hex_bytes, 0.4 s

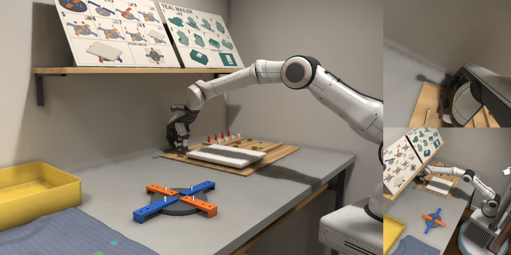R -63 339 1334, 1 100 0, -58 1 82, 12, tips 24 43 155, 25 90 156, 9 62 105, -14 57 94, -30 56 84. Base. Camera 358, 0 18 98, 100 0 0

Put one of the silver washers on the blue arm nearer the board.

83B805871800800800E94800800800800800800800800800800800800800800800800800800
